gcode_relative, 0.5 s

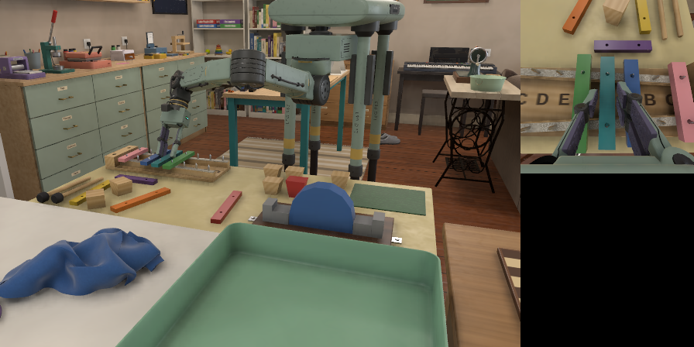R 588 -339 63, 53 11 -84, 20 -98 0, 31. Base. Camera 1585 623 471, -80 -49 -34, -52 86 0

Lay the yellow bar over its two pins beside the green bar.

G91 G1 X54.1 Y-14.3 Z47.1 A0.5 B-0.6 C0.7 S34.2
